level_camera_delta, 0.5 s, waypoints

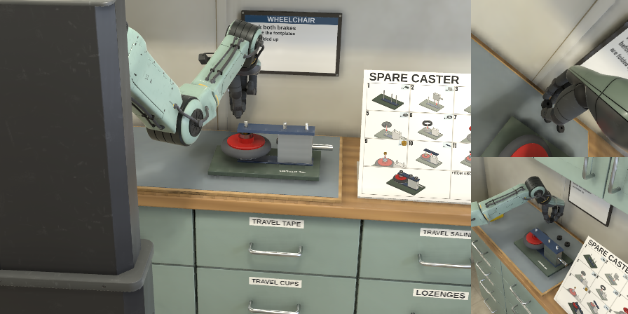R 3 772 1888, 0 100 1, 4 -1 100, 19, tips 19 36 149, 31 74 150, 8 75 150, -14 49 71. Base. Camera 1788, 0 43 90, 100 0 0

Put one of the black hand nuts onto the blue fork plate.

R510437450499464500485t502512496i499492498m500496498r500502497 B500500500
